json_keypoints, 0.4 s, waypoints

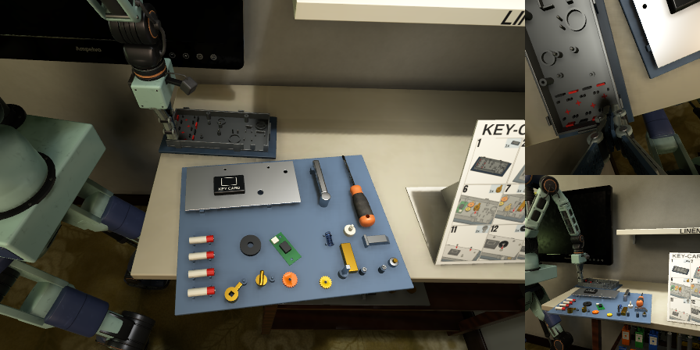R 211 268 48, 2 3 -100, 12 -99 -3, 0. Base. Camera 506 -229 613, -7 59 -81, 99 16 3
{"arm": {"points": [208.9, 264.2, 167.8, 209.8, 277.6, 48.2, 212.2, 257.8, 47.6]}, "base": [0.0, 0.0, 0.000]}

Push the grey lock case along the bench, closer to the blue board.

{"arm": {"points": [184.9, 242.1, 166.6, 183.5, 252.8, 46.6, 186.5, 233.0, 46.5]}}
